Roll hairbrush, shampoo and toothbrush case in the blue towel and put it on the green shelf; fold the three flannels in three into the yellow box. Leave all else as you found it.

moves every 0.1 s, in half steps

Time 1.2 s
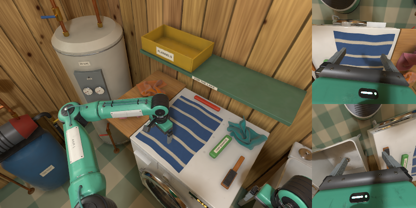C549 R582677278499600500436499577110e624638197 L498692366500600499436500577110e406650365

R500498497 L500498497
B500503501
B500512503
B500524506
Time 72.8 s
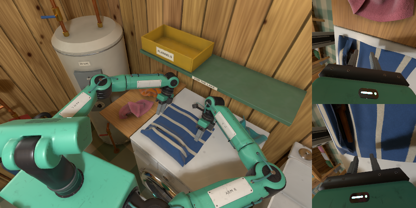C549 R548713372471589466559545567036e585662300 L498714417470589466559545567036e426648408

R516498518513500487500 L515500520514500486500
R510498513510500491500 L511498512510500491500
hold
hold
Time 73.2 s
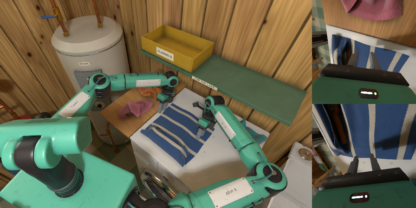C549 R551713374475593472562537569036e585661300 L500714420475593472561537569036e425646408

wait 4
R497498497
hold
hold
R484492494508500499494 L491492482505500494494
R468484489518502500485 L487486466509500486485
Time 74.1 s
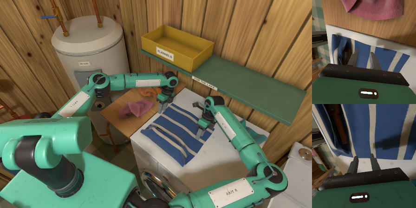C549 R550713374475593474562536570036e585661298 L500714419477593473562536570030e423645409

R452478483527502499500 L480478452511498481500
R444480480531504497477 L480478442514498477492
R439482480533504501500 L483480433512498476500e441468518
R436484480533504504489 L485482430509498476495e447472513
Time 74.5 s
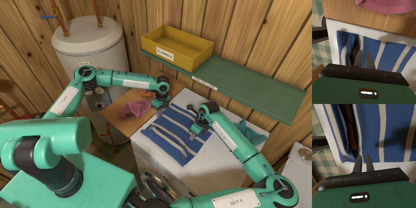C549 R538709370476597496564519575013e588660287 L497710406492598482566518573013e409638414

R431484479530504504500 L485484430506498477500e455476510
R430486478529504506493 L484488429505498478494
R432494475527502505500 L478496435505498481500
R438502474523502504500 L476506441504500483500
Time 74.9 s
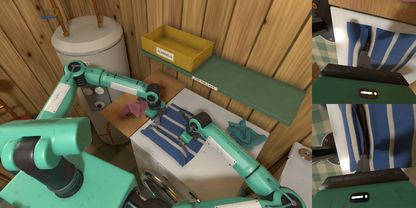C549 R526707366473595517565505575000e589661278 L494708393507599487566505575000e399633416

R457512480513502503500 L482514459502500488500
R476518488 L487518479
R489514494e499498504 L492514494
L497504497e504498498
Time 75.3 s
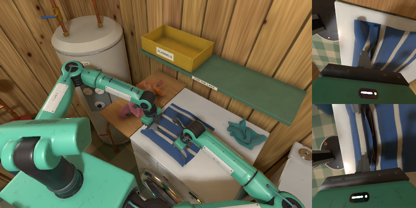C549 R518710362472593525566500575000e589663276 L491711385514598489566499575000e396634417

hold
hold
R500502503 L500504503
R505506509 L504508508
